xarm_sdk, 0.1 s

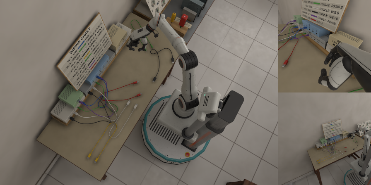R 568 -139 85, -20 40 -90, 87 48 2, 8, tips 25 45 154, 25 88 156, 9 61 106, -14 57 94, -30 56 85. Base. Camera 127 744 1973, 13 -31 -94, -85 -52 6
arm.set_servo_cartesian([568.0, -139.2, 84.6, 179.0, -26.4, 119.4])
arm.set_gripper_position(51)
arm.move_thumb(24.5, 45.1, 154.4)
arm.move_index(25.0, 88.0, 156.4)
arm.move_middle(9.0, 61.3, 105.8)
arm.move_ring(-14.0, 57.4, 93.5)
arm.move_little(-30.3, 55.8, 84.7)
base.move(0.0, 0.0, 0.0)

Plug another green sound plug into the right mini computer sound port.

arm.set_servo_cartesian([564.0, -163.6, 75.2, 179.5, -26.7, 129.0])
arm.set_gripper_position(52)
arm.move_thumb(24.5, 44.8, 154.9)
arm.move_index(25.2, 87.2, 155.9)
arm.move_middle(9.0, 61.4, 105.9)
arm.move_little(-29.8, 55.9, 84.6)
base.move(0.1, -0.2, 0.0)
